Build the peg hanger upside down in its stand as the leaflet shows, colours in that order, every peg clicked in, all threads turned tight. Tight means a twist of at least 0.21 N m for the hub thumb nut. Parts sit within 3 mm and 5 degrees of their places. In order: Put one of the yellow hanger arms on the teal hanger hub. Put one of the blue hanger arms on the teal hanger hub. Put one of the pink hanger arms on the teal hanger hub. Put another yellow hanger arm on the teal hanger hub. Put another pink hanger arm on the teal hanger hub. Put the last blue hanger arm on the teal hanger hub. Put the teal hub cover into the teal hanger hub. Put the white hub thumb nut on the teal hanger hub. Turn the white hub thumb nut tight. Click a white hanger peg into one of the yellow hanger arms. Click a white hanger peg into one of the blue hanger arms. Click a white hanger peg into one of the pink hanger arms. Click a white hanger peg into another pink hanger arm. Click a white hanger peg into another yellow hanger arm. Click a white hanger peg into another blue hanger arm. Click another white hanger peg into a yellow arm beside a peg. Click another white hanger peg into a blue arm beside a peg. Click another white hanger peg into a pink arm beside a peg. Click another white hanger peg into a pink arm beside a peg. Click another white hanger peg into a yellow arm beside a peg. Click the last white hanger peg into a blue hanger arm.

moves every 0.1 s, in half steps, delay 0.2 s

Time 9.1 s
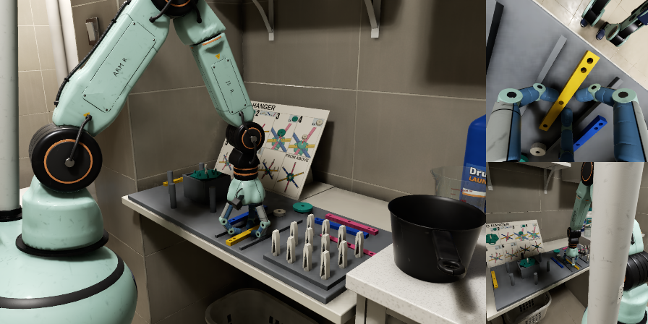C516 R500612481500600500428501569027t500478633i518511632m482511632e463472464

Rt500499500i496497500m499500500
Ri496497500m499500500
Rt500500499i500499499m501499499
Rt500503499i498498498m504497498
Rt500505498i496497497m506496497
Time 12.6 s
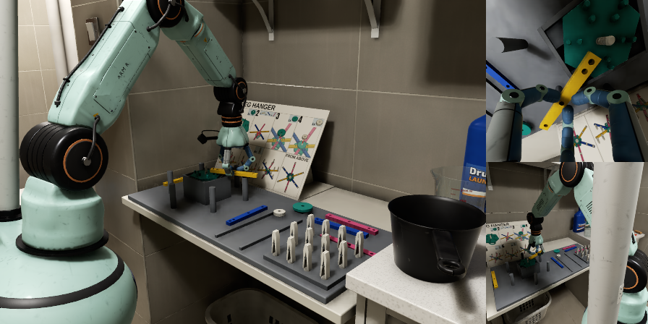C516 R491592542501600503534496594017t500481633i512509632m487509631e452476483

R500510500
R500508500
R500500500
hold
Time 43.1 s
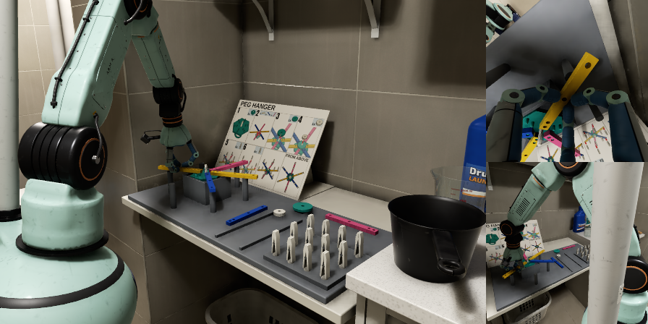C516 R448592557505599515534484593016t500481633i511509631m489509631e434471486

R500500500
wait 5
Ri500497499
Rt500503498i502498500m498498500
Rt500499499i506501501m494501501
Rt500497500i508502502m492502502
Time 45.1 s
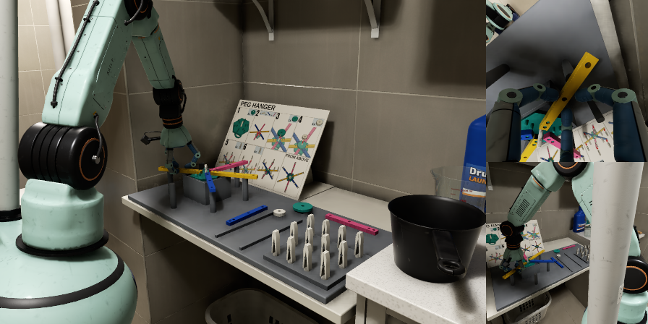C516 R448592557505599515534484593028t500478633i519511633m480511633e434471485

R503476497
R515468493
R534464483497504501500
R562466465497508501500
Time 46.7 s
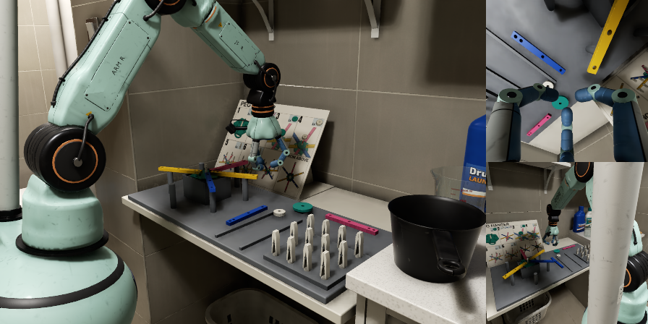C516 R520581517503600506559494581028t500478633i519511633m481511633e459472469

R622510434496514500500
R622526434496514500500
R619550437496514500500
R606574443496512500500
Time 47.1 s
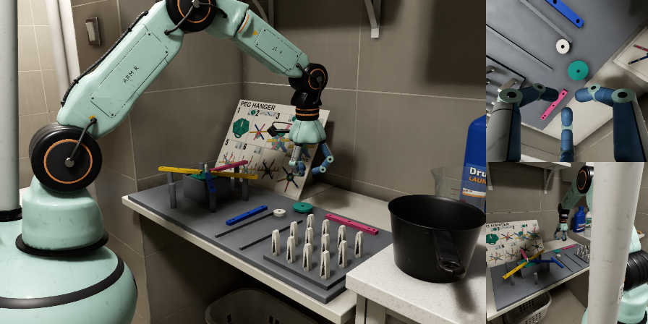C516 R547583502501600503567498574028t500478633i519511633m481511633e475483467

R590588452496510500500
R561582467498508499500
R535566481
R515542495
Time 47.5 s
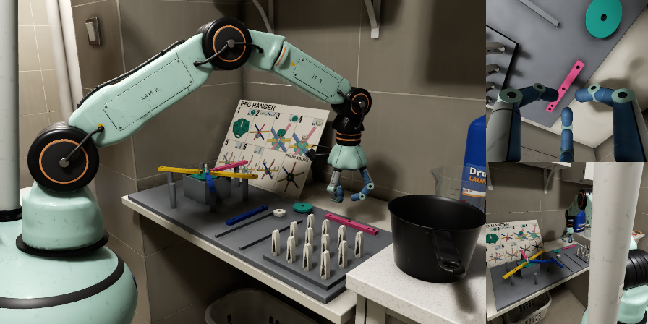C516 R566600491499600500573501568028t500478633i519511633m481511633e491502465

R504524499
R499510502
hold
hold
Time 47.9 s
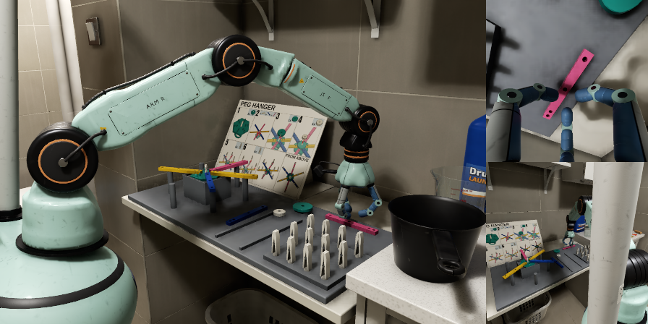C516 R568606491500600500573500568028t500478633i519511633m481511633e493506465

hold
hold
R500514500
R500526500
R500528500
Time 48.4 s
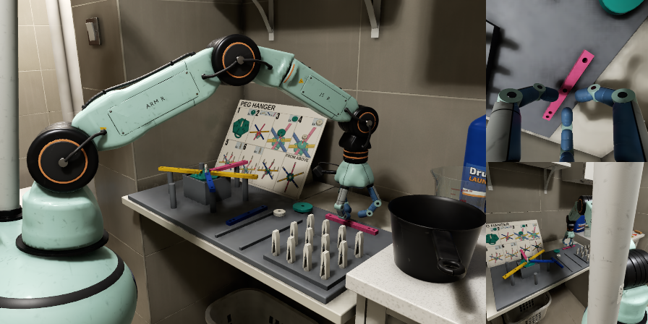C516 R568607491500600500573500568028t500478633i519511633m481511633e493507465

R500522500
R500512500
R500506500
hold
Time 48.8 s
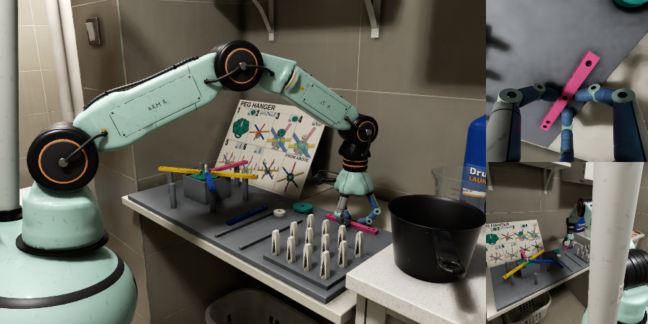C516 R568612491500600500573500568028t500478633i519511633m481511633e494509466

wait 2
Rt500505500i496497500m504497500
hold
Rt500505500i496497500m504497500
Rt500499500i495497500m500500499
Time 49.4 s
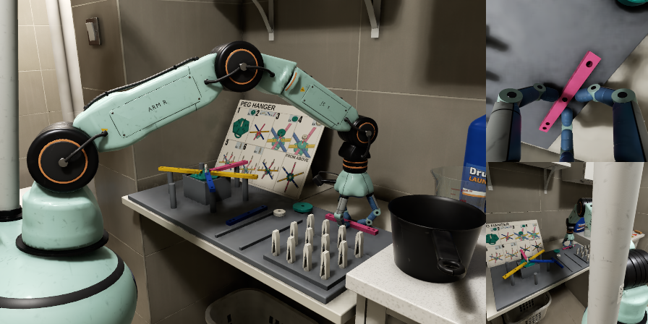C516 R568612491500600500573500568024t500480633i517510633m483510633e495509466

Rt500501498i498498498m502499498
Rt500503497i496497496m505497496
R500498500t500505497i496497496
R500490500
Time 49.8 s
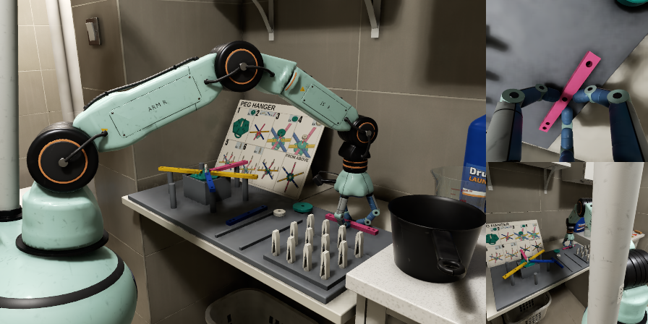C516 R568612491500600500573500568021t500480633i514509633m484509632e495509466

R492478504500498500500m502497499
R478468507500492500500
R453444517500482500500i499497499
R423410529500472500500
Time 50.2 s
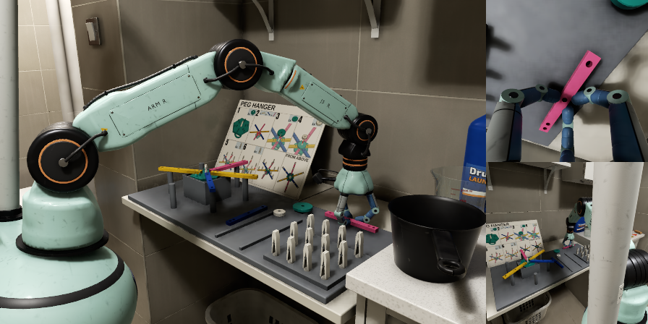C516 R566609491500600500572500569018t500480632i512509631m487509631e492505466

R396394539499462502500
R379402545499454502500
R369428548499450502500
R367458549499450502500
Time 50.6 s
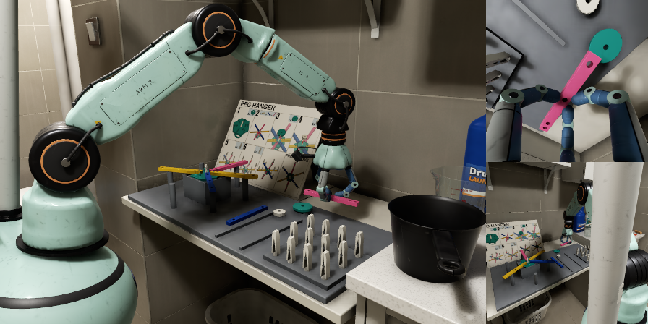C516 R548590498501600500554499584017t500481632i512509631m487509631e476483467

R364482550499450502500
R367494549499450502500
R367498549499450502500
R365500548499450504500
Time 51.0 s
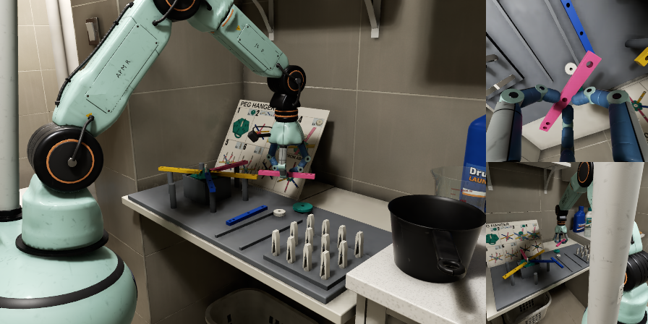C516 R519582509501600500519500598017t500481632i512509631m487509631e458470468

R364500550499450504500
R364500550501448503500i500496499m501496498
R367500549501450503500
R365500548499450502500
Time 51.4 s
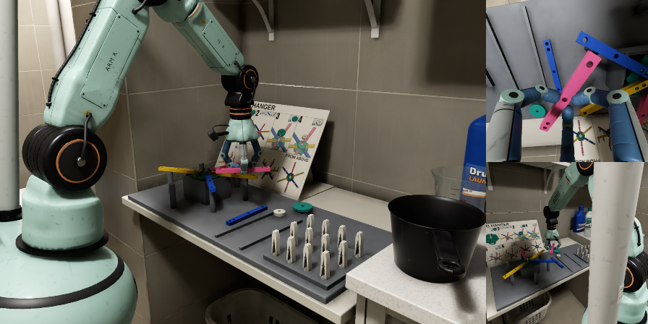C516 R490582519501600499482501598017t500481632i512509631m487509631e445465468

R374502547499452502500
R386504543501456503500
R411514533501466503500
R439530522501478503500
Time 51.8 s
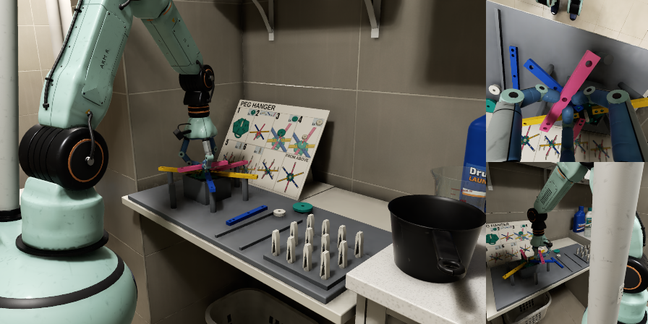C516 R463582530501600499447501585017t500480632i513508631m487509631e436463470

R467536514501488503500
R487528506
R497516501
hold
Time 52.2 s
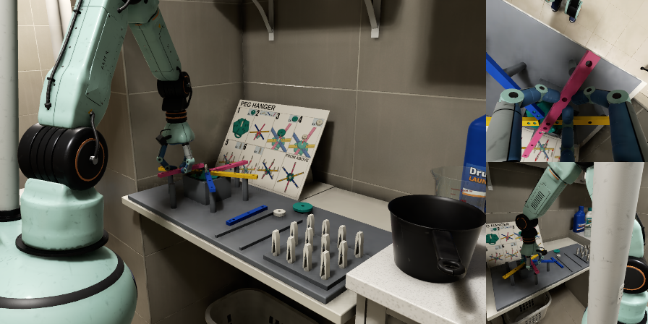C516 R451588534500600500435500576017t500480632i513508631m487509631e435465475

hold
Rm500496499
hold
hold
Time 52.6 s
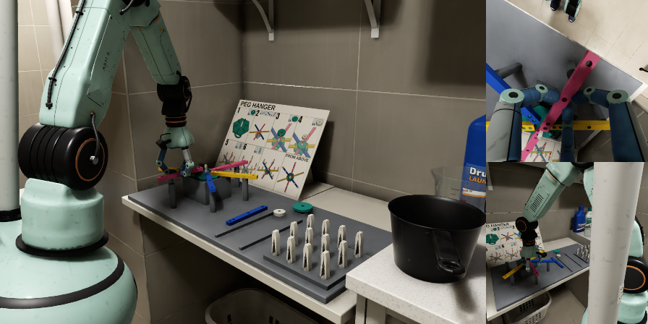C516 R451590534500600500435500576017t500480632i513508631m487509631e435465475

R500502500
R500508500500502500500
R500510500
R500510500
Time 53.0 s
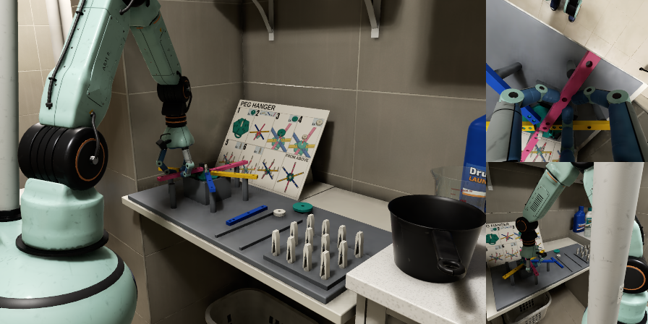C516 R451590534500600500436500577018t500480632i513508631m487509631e435465476

R500510500
R500512500
R500510500
R500510500
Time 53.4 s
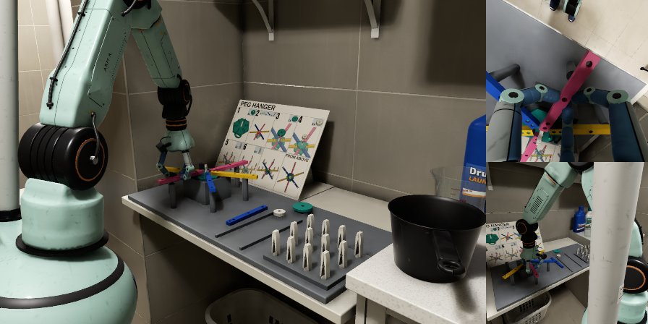C516 R451593534500600500436500577018t500480632i513508632m487509631e436466477

R500508500
hold
R500500500
hold
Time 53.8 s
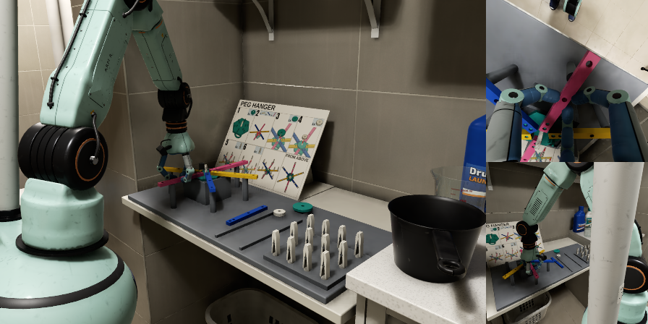C516 R451594534500600500436500577018t500480632i513508632m487509631e436467478

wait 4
Rt500503499i500498500m500497500
Rt500501500i500499500m500499500
Rt500498500i502501500m498501500
Rt500497500i503502500m497502500
hold
Rt500498500
Rt500501500i503501500m498501500
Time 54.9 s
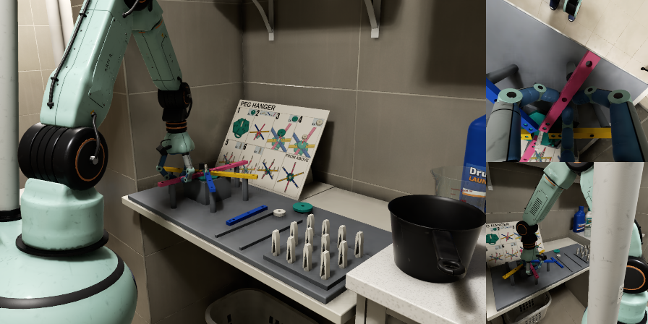C516 R451594534500600500436500577024t500477632i515510632m485510631e436467478

Rt500501500m497501501
Ri503501501
hold
R500496500
R500492500i501500500
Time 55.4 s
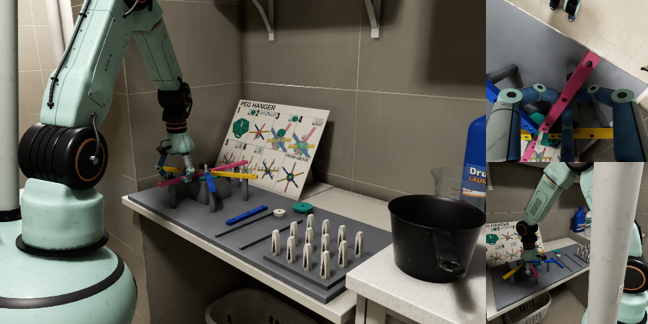C516 R451594534500600500436500577027t500478632i518511632m482511632e436467478

R500486500
R500480500
R503474499
R511470493
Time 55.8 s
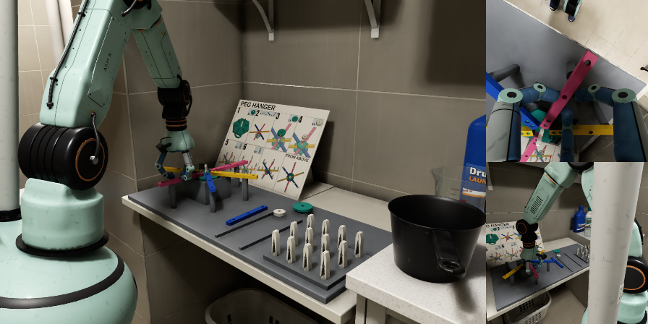C516 R451591534500600500436500577028t500478632i519511632m482511632e436465476

R524470487498500499500
R540480478498498499500
R559490468498496499500
R577496458497496497500
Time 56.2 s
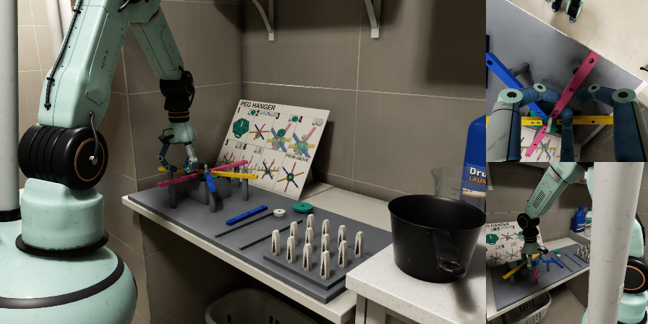C516 R458585530500600500435500576028t500478632i519511632m482511632e436463472

R590500452497494497500
R598500449497494497500
R598504449495494496500
R595514450495494496500
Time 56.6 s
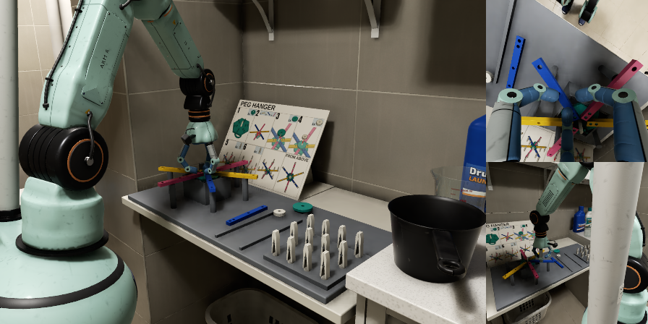C516 R475585521502600498433502574028t500478632i519511632m482511632e441463468

R587532453497494497500
R576558460498496495500
R558574470498496495500
R537574480
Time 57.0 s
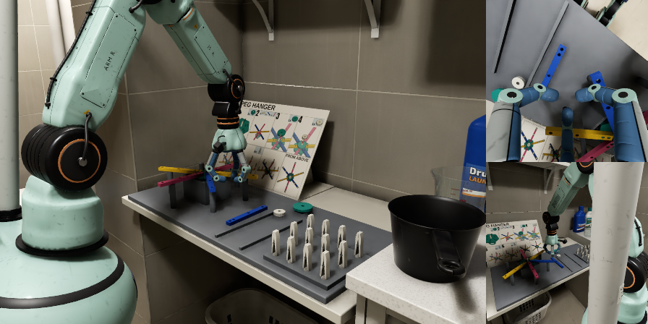C516 R494592511503600496430505571028t500478632i519511632m482511632e450467469

R521558489
R508538496
R500522500
hold
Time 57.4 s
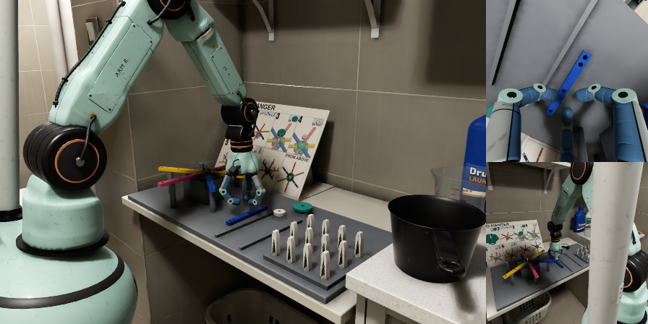C516 R499604508505600495429506570028t500478632i519511632m482511632e458473474

R500502500
hold
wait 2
R500514500
R500528500
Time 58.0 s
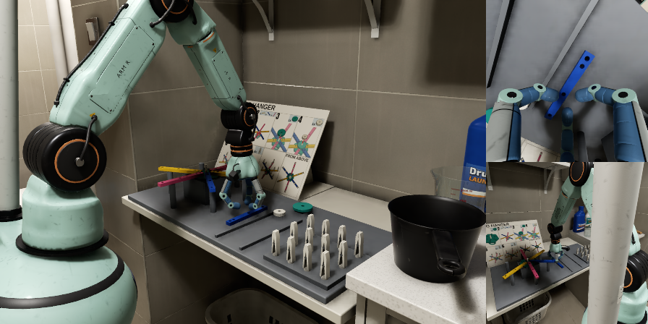C516 R499606508505600495429507570028t500478632i519511632m482511632e458474475

R500530500
R500524500
R500514500
R500506500
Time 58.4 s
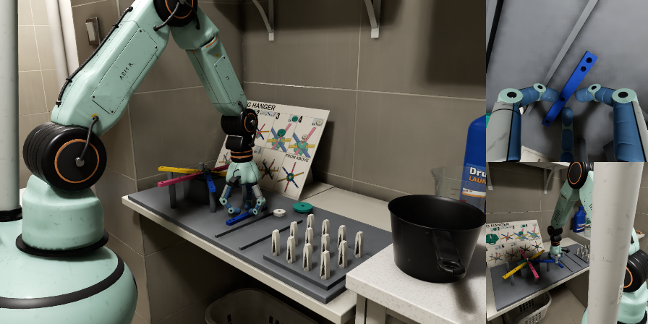C516 R499611508505600495429507570028t500478632i519511632m482511632e461477477

R500502500
hold
hold
Rt500505500i496498500m504497500
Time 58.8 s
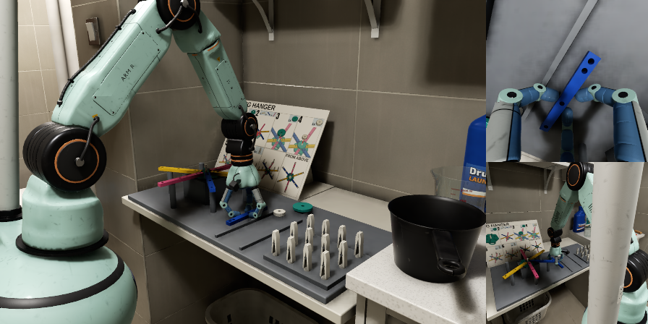C516 R499612508505600495429507570028t500478632i519511632m482511632e461478477

hold
Ri496498500
Rt500499500i496497500m500499500
Ri496497500
Rt500500499i498498499m500499499
Rt500503498i498498498m504498498
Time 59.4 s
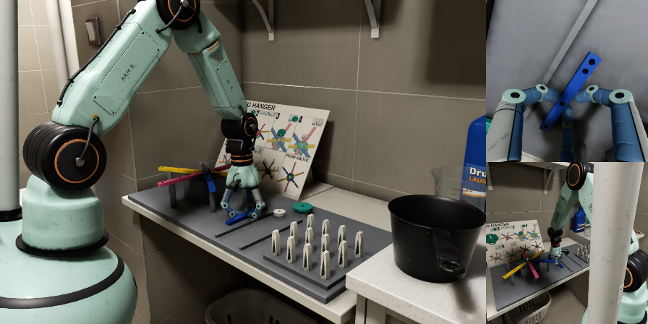C516 R499612508505600495429507570022t500480633i515510633m484510633e461478477

Rt500505497i497497496m506496496
R500498500t500505498m505497497
R500490500m503497498
R500478500
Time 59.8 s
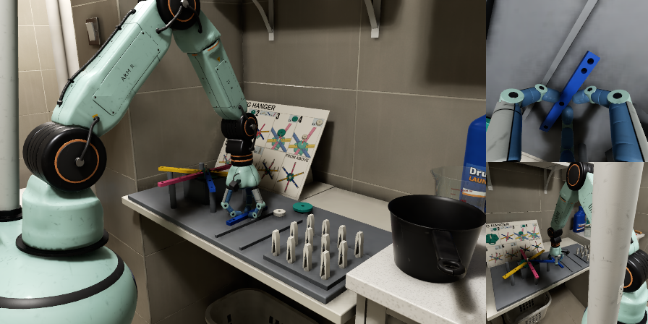C516 R499612508505600495429507570019t500480632i513509632m487509631e461478477

R500468500i498497499
R496446505500498500500m501496499
R489414517500494500500
R477398539499484502500
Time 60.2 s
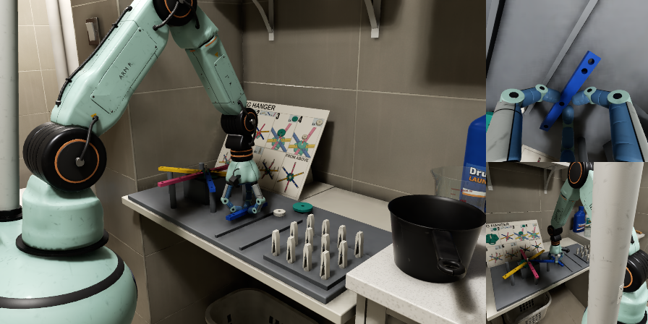C516 R499606508505600496429507570018t500481632i513509631m487509631e457473474

R465402562499472502500i498497498m503497498
R450426584501462503500
R439456603500454504500
R435482613500450504500
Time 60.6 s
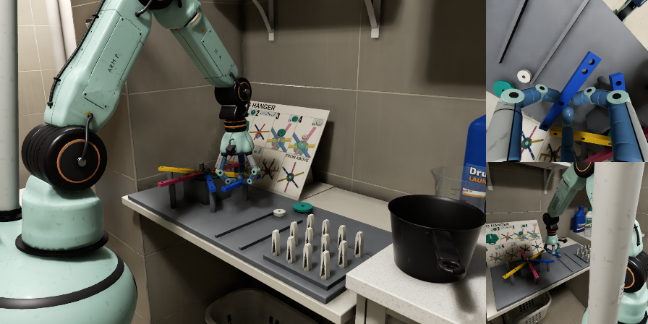C516 R493586518506600496419507558018t500481632i512509632m487509632e447466471

R434496616500448504500
R434502616502448505500
R432502616502448505500
R437504607503452503500
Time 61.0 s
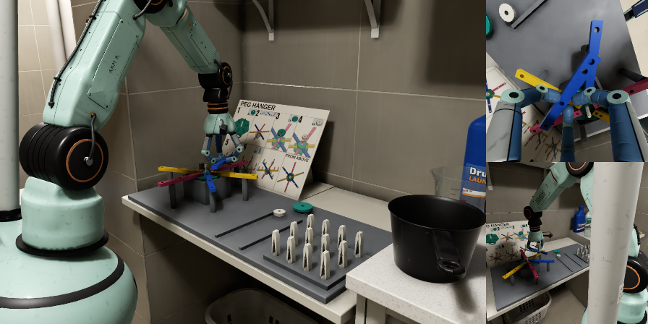C516 R479582543504600498403504524017t500481633i512509631m488509631e444471482

R444508595503458503500
R457518571501468503500
R474532548501480503500
R487536525502488501500
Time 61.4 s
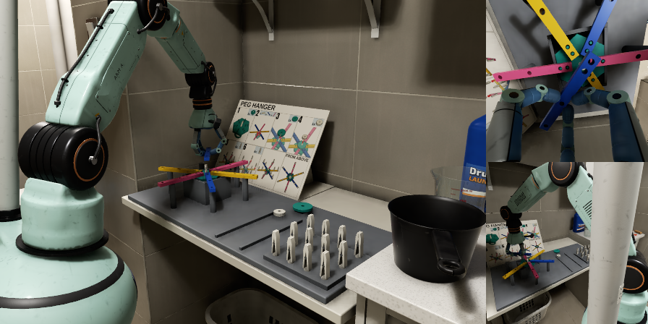C516 R466583565502600499401502490017t500481633i512509631m488509631e441480494

R495526509
R499516502
hold
hold
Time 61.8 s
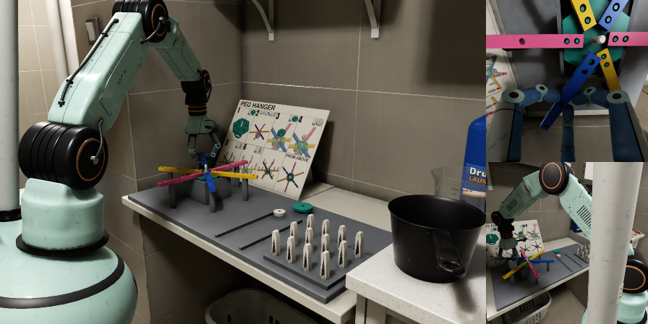C516 R463589570502600500402502482017t500481633i512509631m488509631e441483498

hold
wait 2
R500502500
R501506498
R501510498
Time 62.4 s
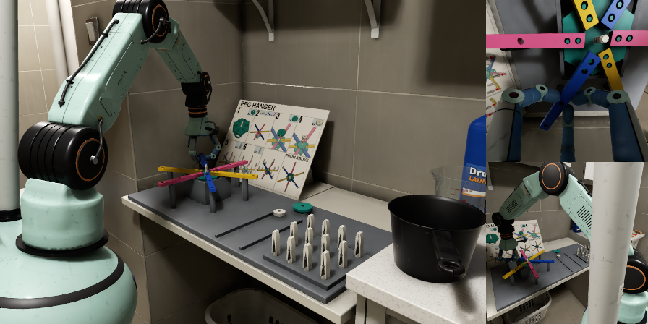C516 R463589570502600500402502482017t500481633i512509631m488509631e441483498

R500510500
R500510500
R500508500
R500508500
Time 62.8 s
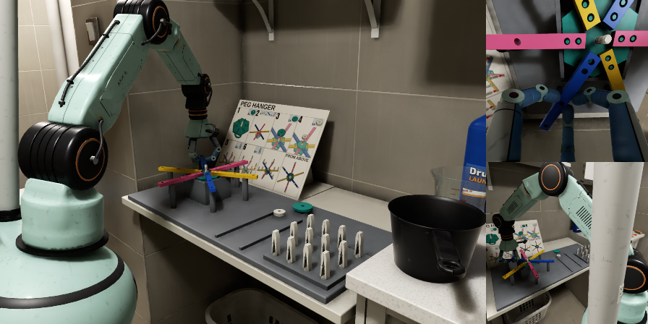C516 R463592570502600500402502482017t500481633i512509631m488509631e441484498

R500508500
R500510500
R500508500
R500506500
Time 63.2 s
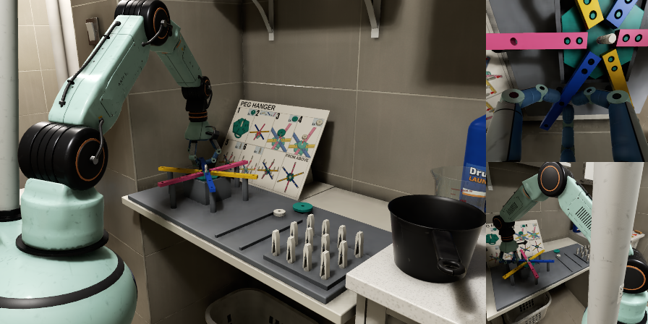C516 R463593570502600500402502482017t500481633i512509631m488509631e442485499

R500500500
hold
hold
hold
hold
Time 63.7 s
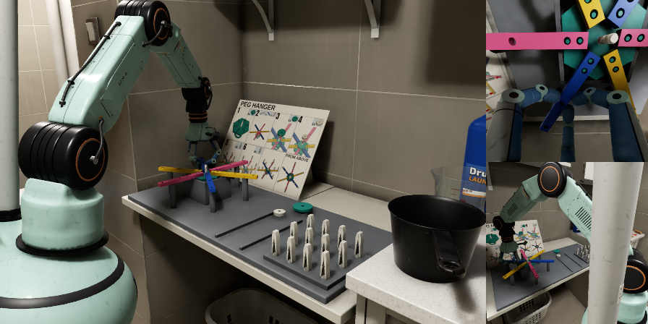C516 R463594570502600500402502482017t500480633i512509631m488509631e442485499

hold
Rt500502499i499498499m501498499
Rt500501500i500499500m500499500
Rt500498500i502501500m498501500
Rt500496500i504502500m496502500
Rt500491501i509505500m491505500
Rt500490500i511505501m489505501
Rt500495500i509503501m491503501
Ri505501501
Rt500502500
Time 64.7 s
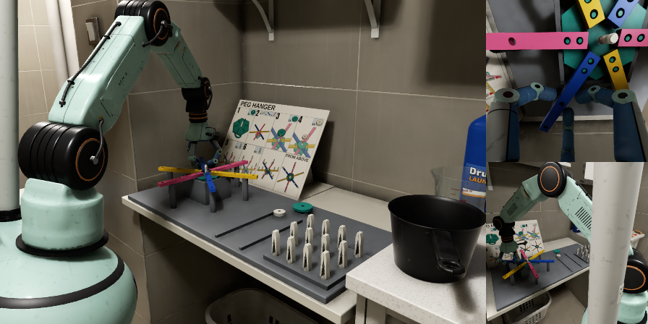C516 R463594570502600500402502482036t500471633i521514632m480514632e442485499

hold
R500496500
R500492500
R500486500
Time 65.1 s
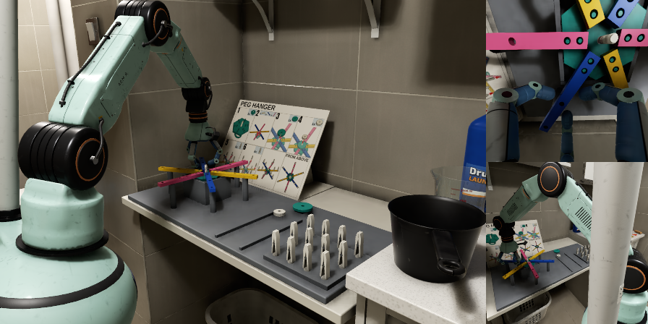C516 R463593570502600500402502483039t500472633i523514632m476514632e441485499

R500482500
R500474500
R500464500
R500460500
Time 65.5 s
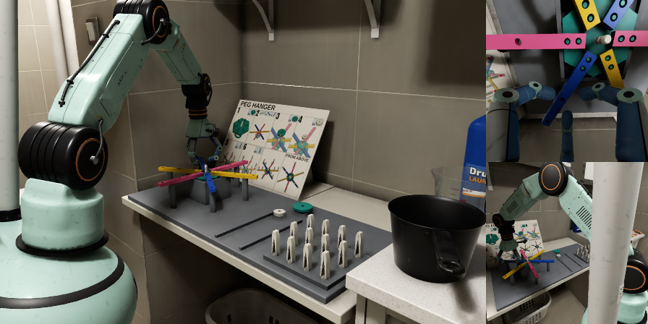C516 R463589570502600500402502482039t500472633i523514632m476514632e441483497

R500466500
R500478500
hold
hold
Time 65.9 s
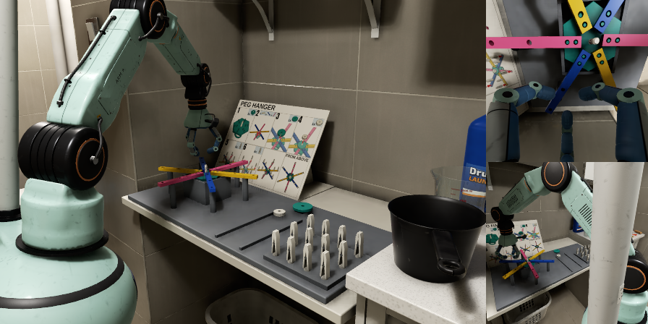C516 R463582570502600500402502482039t500472633i523514632m476514632e440481495

hold
Rt500499501i502501502m499501502
Rt500490508i510505509m491505509
Rt500473514i526515515m474514515
Rt500459513i539523513m461522513
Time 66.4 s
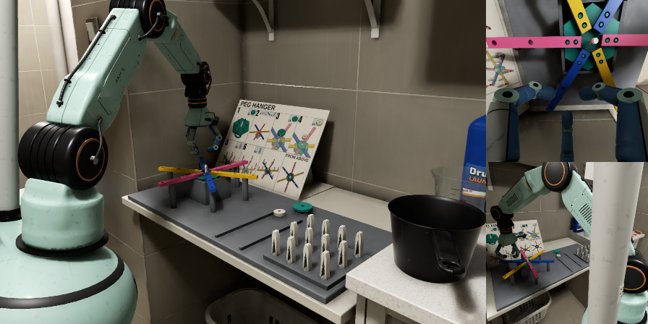C516 R463582570502600500402502482044t500470635i526515635m474515635e440481495

Rt500460507i537521506m463521506
Rt500472501i525514500m475515500
Rt500484498
Rt500493498
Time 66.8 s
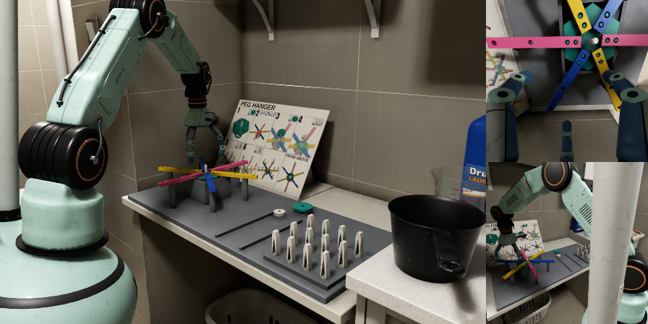C516 R463582570502600500402502483137t500425649i567539648m433538648e440481495

hold
R503498499t500504500i496498500m504497500
R512484491t500515500i490494500m510494500
R526468482t500512500
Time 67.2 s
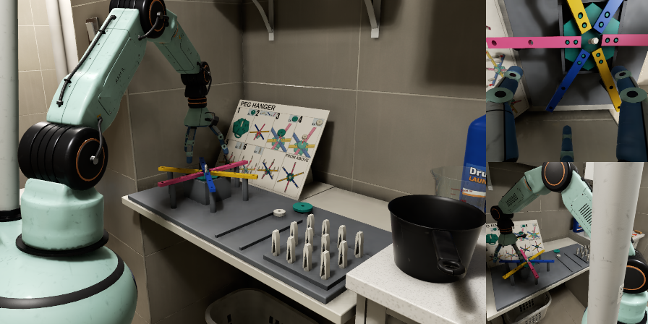C516 R464582569502600500402502482142t500419647i570540647m430541647e440480495

R550466463t500509499i491495499m509495499
R575474447t500505499i491495499m509495499
R597486433t500505500i491495500m509495500
R612496422499502502500t500505500i490494500m510494500
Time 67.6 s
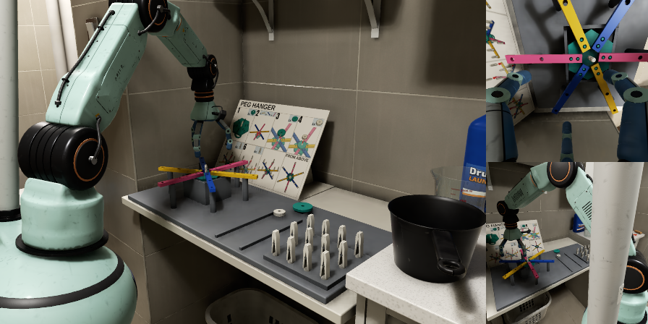C516 R474576562502600500402502483118t500433647i558533647m442533647e443476489

R615500419t500506500i489494500m510494500
R613500418t500507500i490494500m510494500
R615500419t500508500i490494500m510494500
R615502419498502499500t500508500i490494500m510494500
